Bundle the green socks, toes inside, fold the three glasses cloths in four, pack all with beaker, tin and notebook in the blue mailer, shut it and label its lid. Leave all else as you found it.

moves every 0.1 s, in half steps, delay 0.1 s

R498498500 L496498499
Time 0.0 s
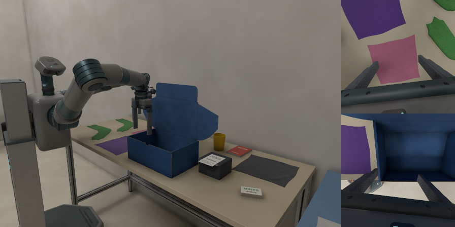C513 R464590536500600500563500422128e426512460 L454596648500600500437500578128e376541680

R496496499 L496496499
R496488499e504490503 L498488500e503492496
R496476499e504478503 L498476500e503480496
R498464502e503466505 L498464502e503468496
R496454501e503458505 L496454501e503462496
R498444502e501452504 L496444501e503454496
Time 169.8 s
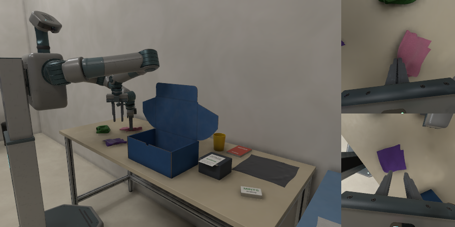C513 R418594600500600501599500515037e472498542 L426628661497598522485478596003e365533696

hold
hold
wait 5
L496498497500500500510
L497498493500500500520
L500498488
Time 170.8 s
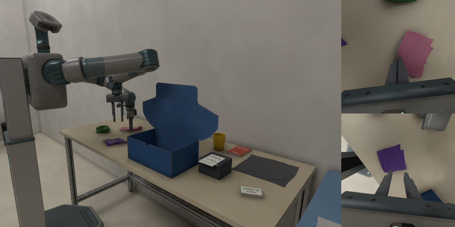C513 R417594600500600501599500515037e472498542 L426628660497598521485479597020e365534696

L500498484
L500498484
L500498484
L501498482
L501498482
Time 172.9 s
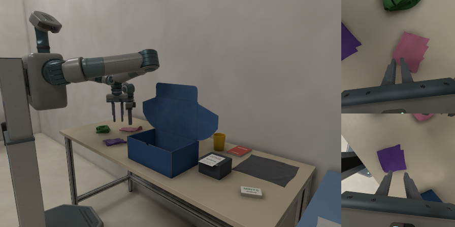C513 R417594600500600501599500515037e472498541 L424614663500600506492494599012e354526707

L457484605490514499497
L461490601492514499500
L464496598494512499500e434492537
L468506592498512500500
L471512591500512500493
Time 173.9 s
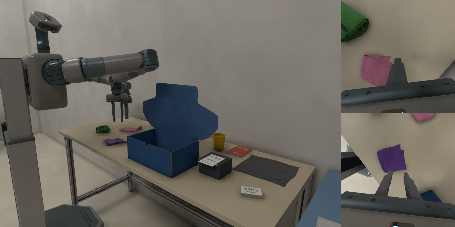C513 R417594600500600500599500515037e472498541 L410616703500600499509501600000e329526720

hold
L498498500
hold
hold
hold
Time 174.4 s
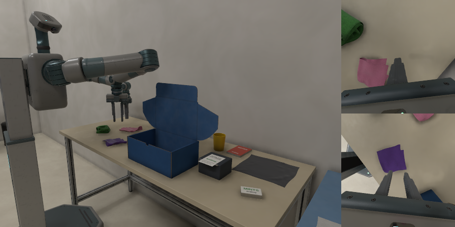C513 R417594600500600500599500515037e472498541 L410616705500600499511501599000e328527720

hold
hold
L501498496
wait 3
L497502492500506500500
L497508481500516500500
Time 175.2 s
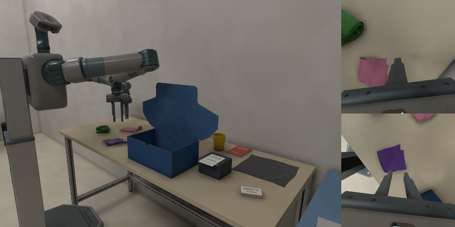C513 R417594600500600500599500515037e472498541 L410616704500600499511501599000e329527720

L495516467502526500500e509504495
L494520457502536498500e513508494
L495526453502542500500e515510492
L495532453500542500500e518518490
L496538459500536500500
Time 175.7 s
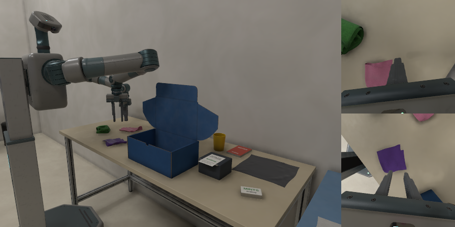C513 R417594600500600500599500515037e472498541 L409621697500600500534500594000e331528719

L494544469500528500500
L495540477500518500500
L498532486500510500500
L499516492
hold
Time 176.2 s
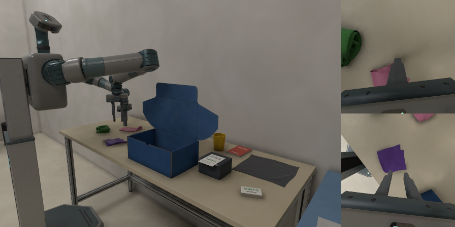C513 R417594600500600500599500515037e472498541 L409629691500600500550500587000e333533717

hold
L498498500
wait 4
L498500498
hold
L498502498
hold
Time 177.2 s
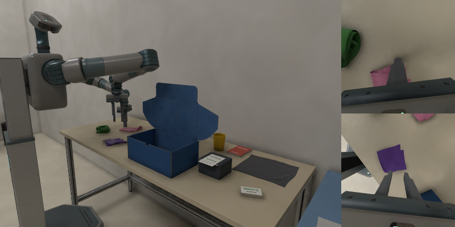C513 R417594600500600500599500515037e472498541 L409630691500600500550500587000e333533717

L498502500
hold
L498502500
L502500498
L508502497
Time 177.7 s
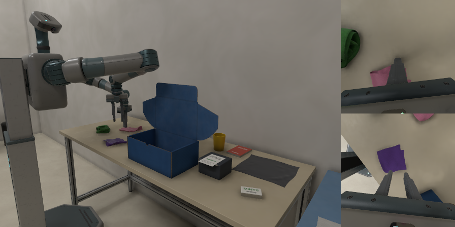C513 R417594600500600500599500515037e472498541 L409631691500600500550500587000e333534717

L513502496
L515500496
L515500494
L515500494
L515500494
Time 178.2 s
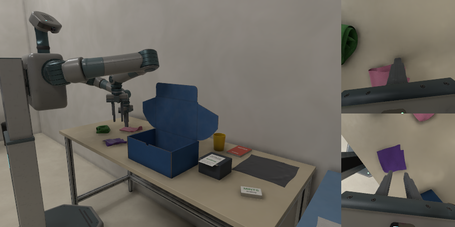C513 R417594600500600500599500515037e472498541 L412631690500600500550500587000e336534716

L515500496
L515500494
L515502494
L515502494
L515500496
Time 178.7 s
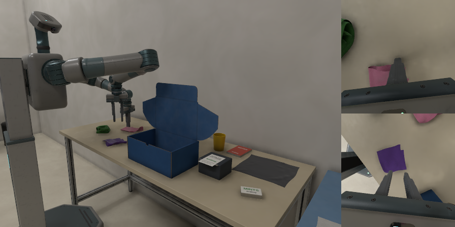C513 R417594600500600500599500515037e472498541 L416631689500600500550500587000e339535714

L515500496
L515500496
L515502494
L515502494
L515500494
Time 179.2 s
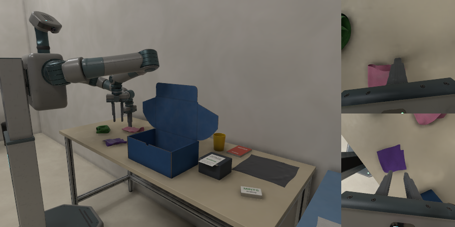C513 R417594600500600500599500515037e472498541 L420631689500600500550500587000e343535712

L515500496
L515502494
L515502494
L515500496
L515500496
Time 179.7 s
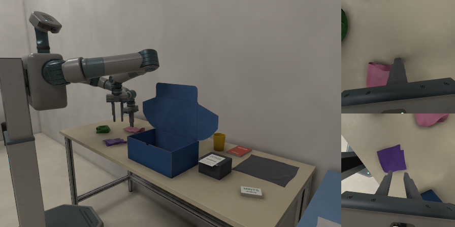C513 R417594600500600500599500515037e472498541 L423631688500600500550500587000e346536710

L515502496
L515502494
L511500495
hold
hold
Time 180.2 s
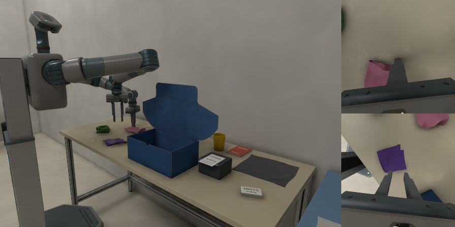C513 R417594600500600500599500515037e472498541 L426631687500600500550500587000e348536709

hold
L496484499500496498500
L496470501500490498500
L495452503500480500500
L493446503500472500511
L498452502500462500500
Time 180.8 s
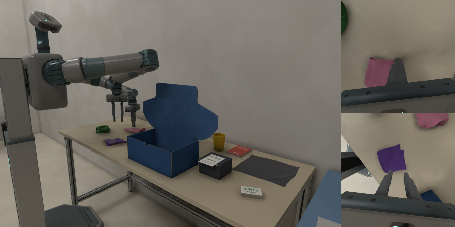C513 R417594600500600500599500515037e472498541 L426625688500600500543499590000e347533711

L500464498500458500520
L507474497500454500500
L510478497500454500509e513490494
L511482495500454500500
L513484496500454500509
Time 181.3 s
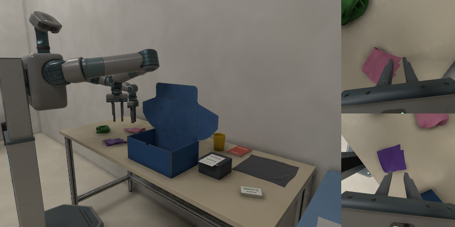C513 R417594600500600500599500515037e472498541 L427619688501600501510499599029e348530711

L511490494500454500500
L513492494500454500508
L513496494500454500500
L513498494500452500507
L511498494500452500500
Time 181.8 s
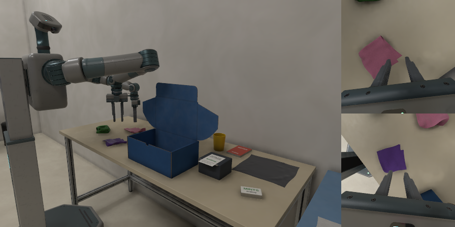C513 R417594600500600500599500515037e472498541 L430617687500600501474499597053e350531709

L511498494500454500507e516502488
L513498494500454500500e518500486
L515500494500454498507
L515500492500454500500
L513502492500454500506
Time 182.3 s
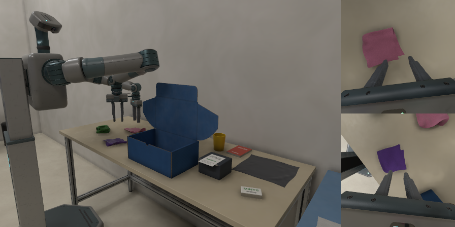C513 R417594600500600501599500515037e472498541 L434617685500600500441500581067e354531706

L513500492500456500500
L511500494500460498503
L509498495500468498500
L505498497500478500500
L502498498500488500500
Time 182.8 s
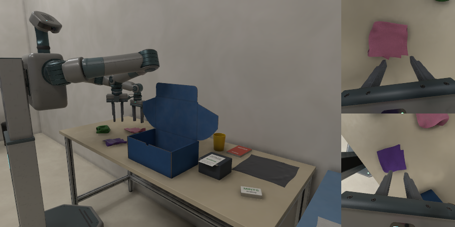C513 R417594600500600500599500515037e472498541 L437617684500600500420500559076e356533704

hold
hold
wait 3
L496500499
hold
hold
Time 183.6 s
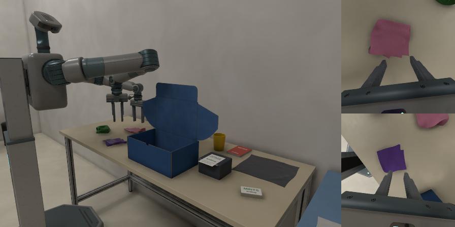C513 R417594600500600501599500515037e472498541 L437618684500600500417500557076e356533704

hold
L498506500
L500516500500500500497
L502530502
L504538503500500500496e508520487
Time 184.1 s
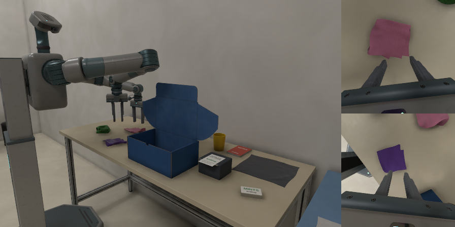C513 R417594600500600501599500515037e472498541 L437620684500600500418500557073e356535703

L504542503e510522485
L504542503e508522485
L504534501
L502524500
hold
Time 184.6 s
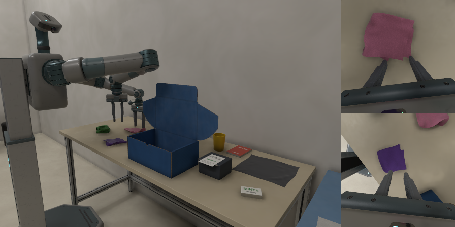C513 R417594600500600501599500515037e472498541 L439629685499600500418499557071e358539701

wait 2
L496500499
hold
L498504500
L498504500
L498504500
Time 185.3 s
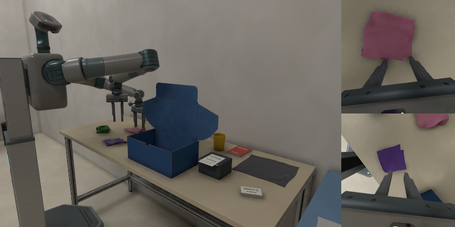C513 R417594600500600500599500515037e472498541 L439630685500600500418500557071e358540701

L498504500
L498504500500500498497
L496506499500500500496
L496504499500500500497
L496504499500498500500
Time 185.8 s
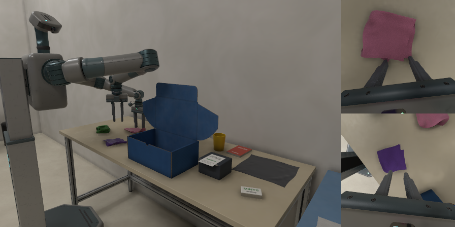C513 R417594600500600501599500515037e472498541 L439631685500600500418500557066e358540700

L496504501500496500496
L496504501500494500500
L493504503500494500497
L493504503500494500500
L493504503500494500496
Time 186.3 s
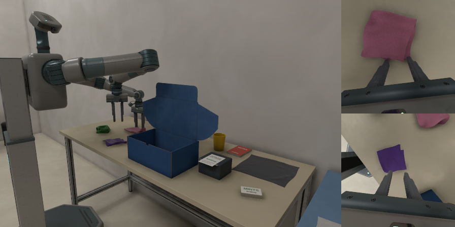C513 R417594600500600501599500515037e472498541 L439631685500600500416500554059e358540701

L493504503500494500500
L495502503500494500496
L495504503500492500500
L496504501500492500497
L495504503
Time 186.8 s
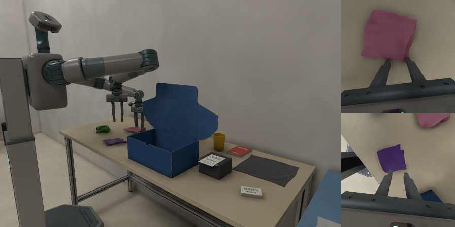C513 R417594600500600501599500515037e472498541 L438631686500600500413500550048e357540701

L496502501500494500496
L493504503500494500500
L494504501502492500497
L493502503
L496504501500494500496
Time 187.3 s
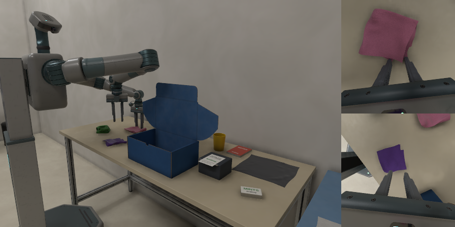C513 R417594600500600501599500515037e472498541 L438631686500600500411500545041e357540701

L495504503500494500500
L495502503500492500496
L495504503502492500500
L495504503500494500497
L495502503500494500500
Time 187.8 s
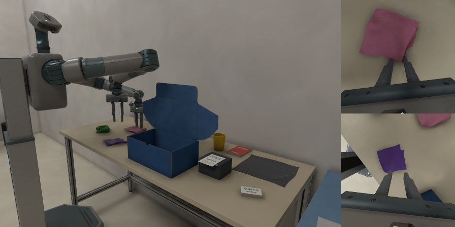C513 R417594600500600501599500515037e472498541 L437631687500600500409500541030e356541702

L495502503500494500496
L495504503502492500500
L495504503502494500496
L495502503500494500500
L493504503500494500497
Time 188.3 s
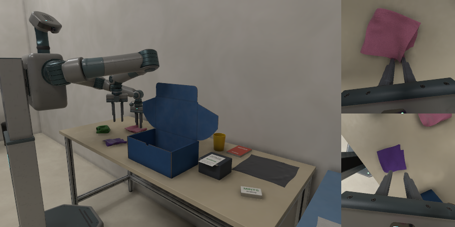C513 R417594600500600501599500515037e472498541 L437631687500600500407500536022e356541702

L493504503500492500500
hold
L495504503502496500500
hold
L496504501
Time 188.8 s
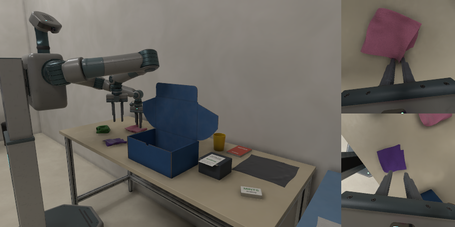C513 R417594600500600501599500515037e472498541 L437631688500600500405500532020e356541702

hold
hold
L498484502500502500500
L497468504500504500506
L497448504500510500500
L493442503500518500513
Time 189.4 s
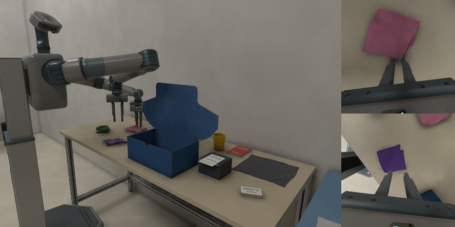C513 R417594600500600500599500515037e472498541 L437627688500600500406500535026e355539703

L491448505500530500500
L487460506500540500509
L482472510500544500500
L478478511500546500509e486482514
L476482513500546500500
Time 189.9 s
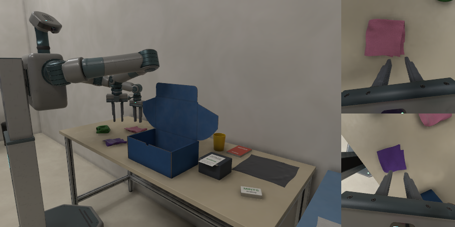C513 R417594600500600501599500515037e472498541 L434618690500600500420500560052e352534707

L474486512500546500508
L474490512500544500500
L474494510500544498506
L476496511499544494500
L478498509497544492506
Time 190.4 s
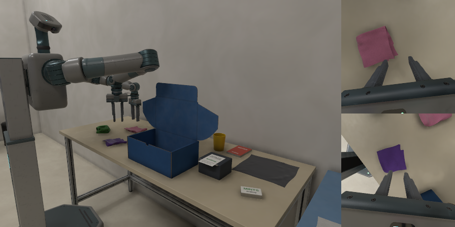C513 R417594600500600501599500515037e472498541 L429616693502600500446501584066e346532711

L479500505495544489500
L479500503494544487506
L477502503494542487500e454504522
L477502503496542485506e457506520
L478504501496542485500e459504518
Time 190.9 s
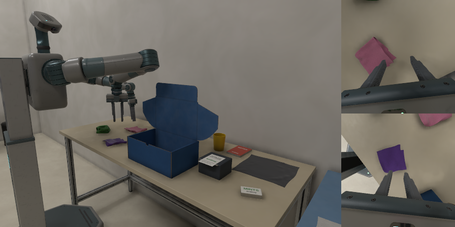C513 R417594600500600500599500515037e472498541 L424617694510599494477508597084e336532716

L478504501496544487506
L478504501496544487500
L476504501494544487507
L476506501494542487500
L476506499494542487506
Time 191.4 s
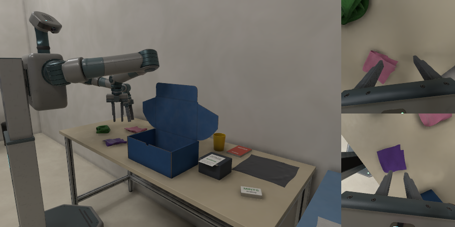C513 R417594600500600500599500515037e472498541 L419618695517597486512512599097e326534720

L476504499496542485500
L476504499496542485505
L476504499496540487500
L478502499495538489500
L484502500497530490500
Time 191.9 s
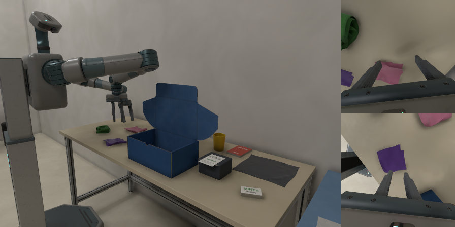C513 R417594600500600500599500515037e472498541 L414620695521595476544513589108e318537722

L488500498497522493500
L492500499499512496500
hold
hold
hold
